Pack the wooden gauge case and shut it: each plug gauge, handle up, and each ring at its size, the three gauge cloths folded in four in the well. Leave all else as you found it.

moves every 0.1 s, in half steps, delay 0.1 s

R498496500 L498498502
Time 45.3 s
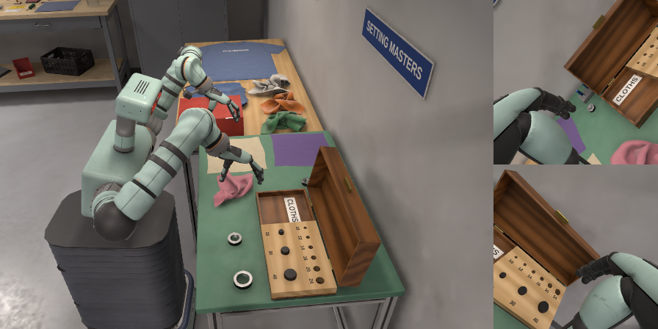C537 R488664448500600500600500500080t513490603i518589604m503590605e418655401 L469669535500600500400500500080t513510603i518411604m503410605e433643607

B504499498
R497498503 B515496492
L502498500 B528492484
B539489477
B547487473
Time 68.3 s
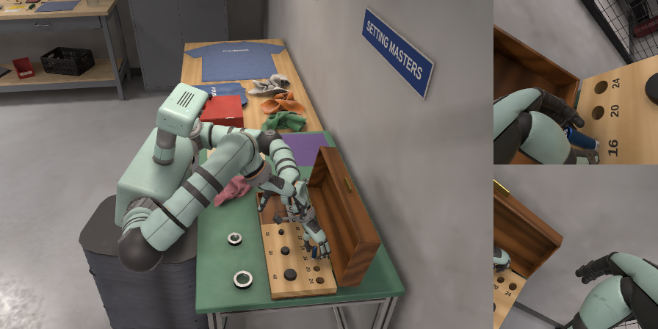C537 R513664418500600500599500485080t513490603i518589604m503590605e437655382 L542735447501600498425502567029t513482604i518440605m503440605e509694537

L493456514
L485454524
L480456539500500502500
L479464544502500502500
L485480526
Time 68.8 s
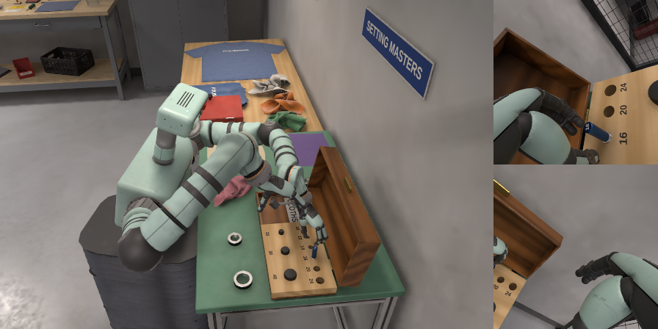C537 R512664418500600500599500485080t513490603i518589604m503590605e437655382 L538724454501600498425502567029t513482604i518440605m503440605e510687545

hold
hold
L498498502
L495494513
L480488539
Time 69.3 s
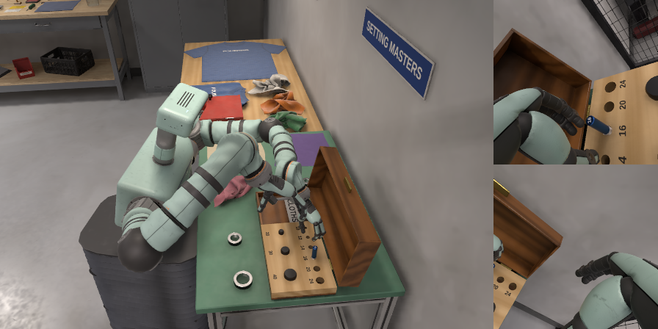C537 R513664417500600501599500485080t513490603i518589604m503590605e437655382 L538723455501600499426501567029t513482604i518440605m503440605e511686546

L468484565502500502500
L468484575
L473486578
L477490579502502502500
L479490581
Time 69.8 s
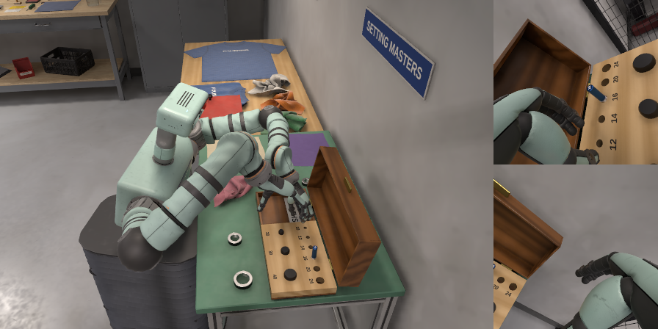C537 R512664418500600500599500485080t513490603i518589604m503590605e437655382 L530720475501600499426501567029t513482604i518440605m503440605e510683566

L484492582
L486494581
L486492583500502502500
L484492584
L486494583
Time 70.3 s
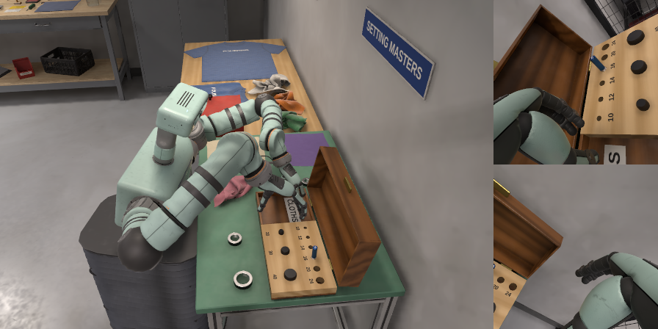C537 R512664418500600501599500485080t513490603i518589604m503590605e437655382 L526719497500600499427501568029t513482604i518440605m503440605e504682588

L486494581502502502500
L486494581
L486494581
L488494583500502500500
L494494581
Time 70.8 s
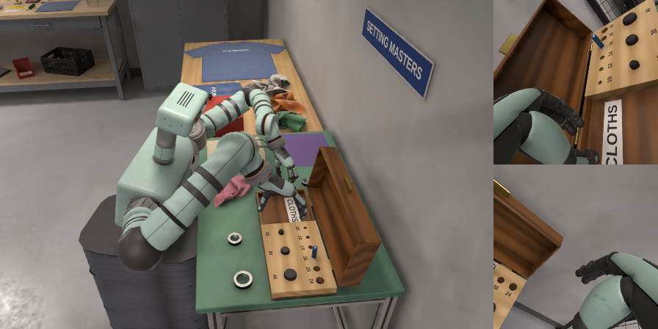C537 R513664418500600500599500485080t513490603i518589604m503590605e437655382 L522718520500600499428501569029t513482604i518440605m503440605e489682609

L502498580500502502500
L511500577499502504500
L521500575497502505500
L529504573497502505500
L534504570497504505500
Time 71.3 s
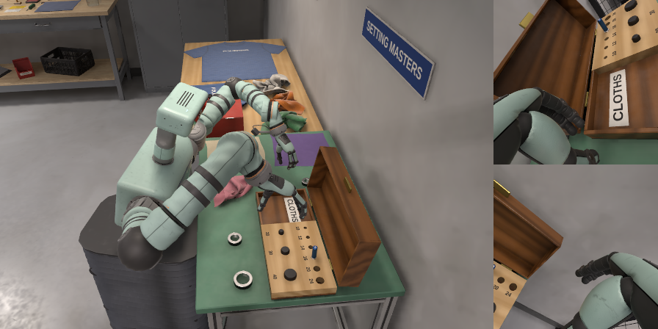C537 R512664418500600500599500485080t513490603i518589604m503590605e437655382 L526719541497600497429500571029t513482604i518440605m503440605e472681621

L539504563497504505500
L546506551497502503500
L556506537497502503500
L566506522497500505500
L574508510497500505500
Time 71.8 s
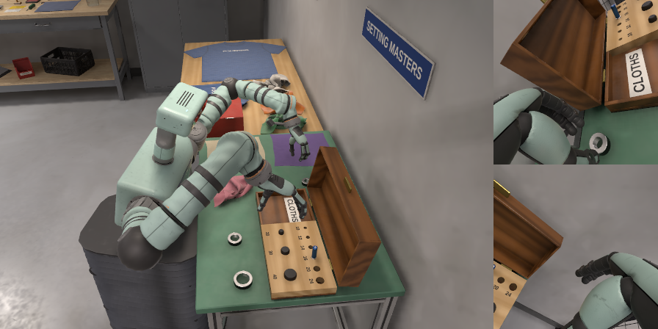C537 R512664418500600500599500485080t513490603i518589604m503590605e437655382 L539721553493600493431500572029t513482604i518440605m503440605e471683623

L577508503497500505500e560522466
L576506499495500503500
L572504490495502503500
L563506478497500503500
L553508463498500502500
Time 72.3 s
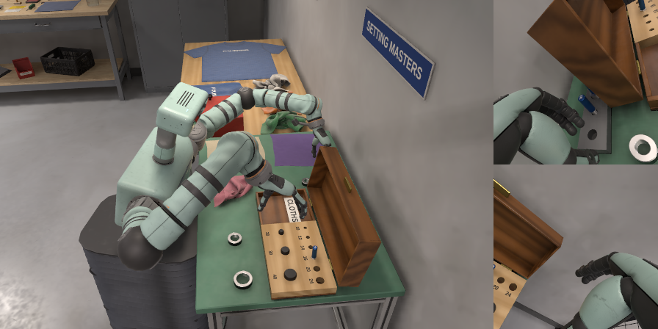C537 R513664418500600500599500485080t513490603i518589604m503590605e437655382 L560724553487598488432500573029t513482604i518440605m503440605e487690613

L542506449498500500500
L532506441498498500500
L522504442
L514502452500500500500
L508500465
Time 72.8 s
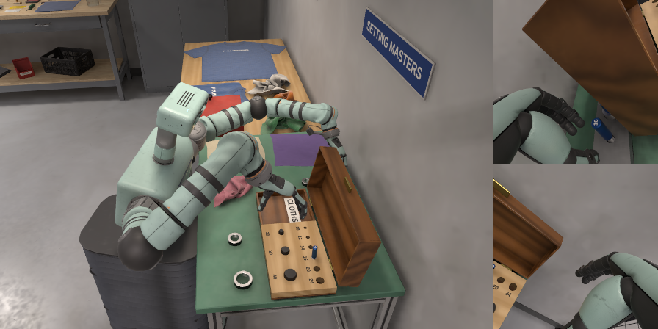C537 R513664418500600500599500485080t513490603i518589604m503590605e437655382 L571727538484598486432499573029t513482604i518440605m503440605e500694598

L504498483
hold
hold
hold
L496498501498500500500
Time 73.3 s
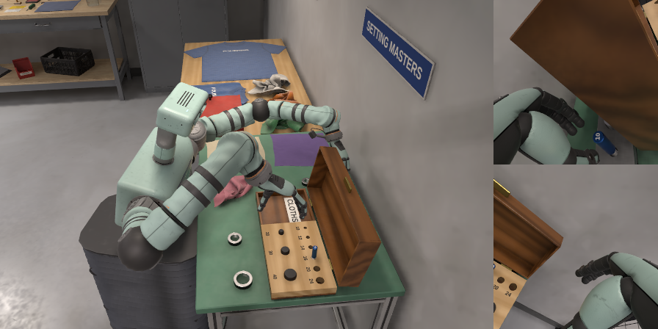C537 R512664418500600500599500485080t513490603i518589604m503590605e437655382 L572727536485598487432499573029t513482604i518440605m503440605e501694597

hold
L496502499
L495508495
L492512494
L490516494
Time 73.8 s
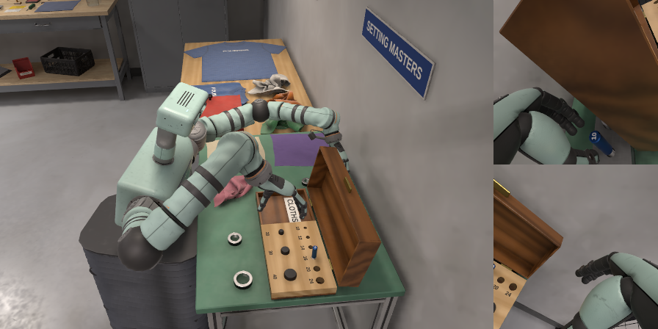C537 R513664418500600500599500485080t513490603i518589604m503590605e437655382 L571729535484598486432500573029t513482604i518440605m503440605e501695597

L490518494
L490520494
L490520494
L495516495
L496514499
